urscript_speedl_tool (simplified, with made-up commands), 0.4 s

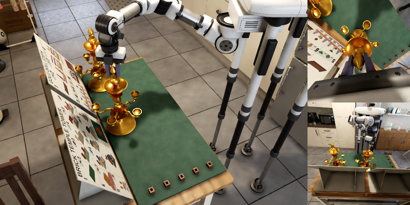R -175 714 887, 0 100 0, 99 0 -16, 29. Base. Camera 1058, -1 71 71, 100 1 0

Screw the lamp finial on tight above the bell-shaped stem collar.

speedl(in_tool([-0.002, 0.000, 0.003, 0.00, 0.00, 0.00]), a=5)
rq_move(165)
set_base([0.000, 0.000, 0.000])
